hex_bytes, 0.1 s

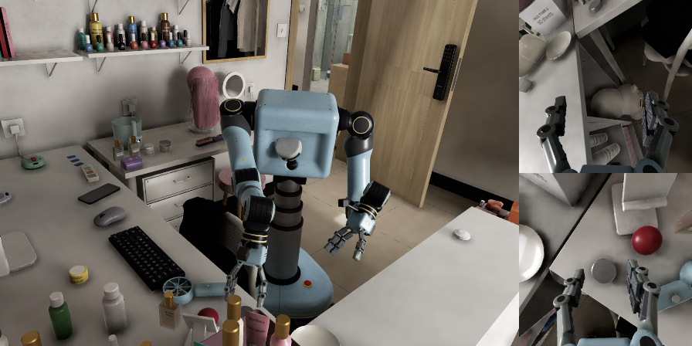R -1 712 746, -11 89 -44, -97 0 24, 64. L 284 718 952, -51 63 -58, -40 43 81, 104. Camera 762, 2 43 90, 100 -5 0

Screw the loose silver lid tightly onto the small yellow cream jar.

7D48018547F88067FD60D8008007FF800800800000
